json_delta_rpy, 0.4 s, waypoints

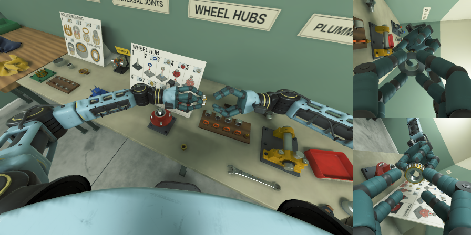R 429 -117 236, 0 99 -11, 51 9 86, 27, tips 18 -22 130, 19 21 130, -19 21 130, -19 -22 130. L 433 -48 234, 0 -100 -2, -7 -2 100, 11, tips 19 13 131, 19 -15 132, -19 -14 132, -19 13 131. Base. Head 6 57. Camera 125 6 572, 55 5 -84, 10 -100 0

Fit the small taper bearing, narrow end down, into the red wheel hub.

{"right": {"position": {"x": -28.6, "y": -83.9, "z": 10.0}, "rotation": {"roll": -44.7, "pitch": -18.0, "yaw": 21.1}, "thumb": {"thumb_x": 0.0, "thumb_y": 0.0, "thumb_z": 1.5}, "index": {"index_x": 0.0, "index_y": 0.4, "index_z": 1.3}, "middle": {"middle_x": 0.0, "middle_y": 1.0, "middle_z": 1.2}, "ring": {"ring_x": 0.0, "ring_y": -0.2, "ring_z": 1.3}}, "left": {"position": {"x": 4.9, "y": 77.1, "z": -21.2}, "rotation": {"roll": 37.7, "pitch": -0.1, "yaw": -0.5}, "grip": 0.00, "thumb": {"thumb_x": -1.0, "thumb_y": -13.0, "thumb_z": -6.0}, "index": {"index_x": 0.0, "index_y": 21.0, "index_z": -10.0}, "middle": {"middle_x": 0.0, "middle_y": 21.0, "middle_z": -10.0}, "ring": {"ring_x": 0.0, "ring_y": -20.0, "ring_z": -9.0}}, "base": {"forward": 0.1, "left": 0.1, "turn_left": 0.0}}
